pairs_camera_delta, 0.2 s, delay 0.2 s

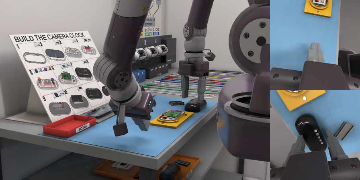R 202 20 1195, 0 98 21, -75 -13 65, 53. L 25 88 878, 32 57 76, 89 10 -45, 0. Base. Camera 1089, 0 -98 -20

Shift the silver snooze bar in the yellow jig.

R: position x=-56 y=+10 z=-54 rotation rx=-0.4 ry=+34.7 rz=+7.6 grip=-19 | L: position x=+0 y=+0 z=+0 grip=+1
